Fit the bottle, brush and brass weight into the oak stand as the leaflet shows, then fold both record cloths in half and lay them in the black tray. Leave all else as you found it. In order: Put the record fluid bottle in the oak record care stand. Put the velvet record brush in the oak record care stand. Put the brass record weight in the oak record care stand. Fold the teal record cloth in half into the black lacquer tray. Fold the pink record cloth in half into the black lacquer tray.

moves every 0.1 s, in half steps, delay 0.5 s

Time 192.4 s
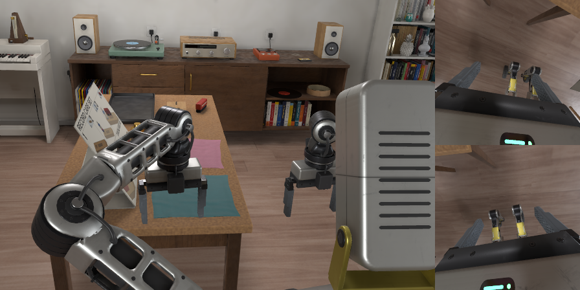C525 R561637458500600500597500525110e632594448 L481630436500600500597500525110e450587372

hold
R500496500 L500496500
R500484500e500484500 L500484500e500484500
R500468500e500468500 L500468500e500468500
R500456500e500458500 L500456500e500458500
R500448500e499454499 L500448500e501456501
R500450500e499454499 L500450500e501456501
R500458500e500458500 L500458500e500458500
R500460500e500460500 L500460500e500458500
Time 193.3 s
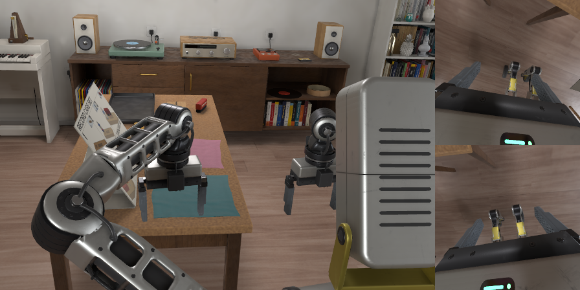C525 R561635458500600500597500525110e632592448 L481627436500600500597500525110e450586372

R500460500e500460500 L500460500e500458500
R500460500e500458500 L500460500e500458500
R500458500e500458500 L500458500e500458500
R500458500e500458500 L500458500e500458500
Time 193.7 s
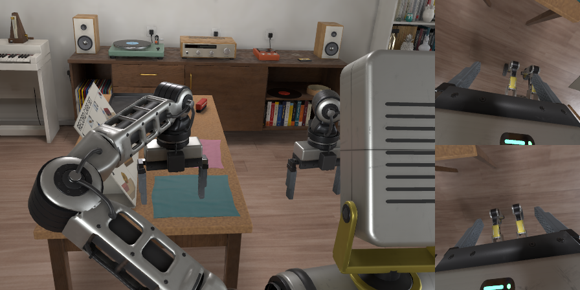C525 R561624458500600500597500525110e631583447 L481617436500600500597500525110e450577372

R500466500e501460501 L500466500e499460499
R500480500e501472501 L500482500e497470500
R500494500
hold
